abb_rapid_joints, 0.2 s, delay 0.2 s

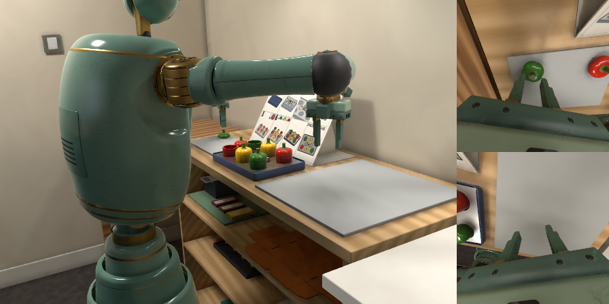R joints 106 61 -97 109 126 -106 62, 477 -306 932, -1 0 -100, 34 -94 0, 51. L joints 89 50 -82 74 117 -106 30, 581 378 874, 0 0 -100, -46 -89 0, 31. Torso joints 262. Base. Camera -380 -1092 1244, 53 80 -27, 82 -57 -6
T_ROB_R: MoveAbsJ [106.2,61.0,-96.7,109.1,125.8,-106.0,61.9], vmax, fine, tool0;
T_ROB_R: g_MoveTo 50.5;
T_ROB_L: MoveAbsJ [89.3,50.3,-81.7,73.8,116.6,-105.9,29.6], vmax, fine, tool0;
T_ROB_L: g_MoveTo 30.7;
Set_torso [262.0];
Set_base [0.0,0.0,0.0];

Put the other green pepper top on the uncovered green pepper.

T_ROB_L: MoveAbsJ [88.0,49.8,-81.6,73.2,115.3,-104.5,28.8], vmax, fine, tool0;
Set_base [0.0,0.1,0.0];
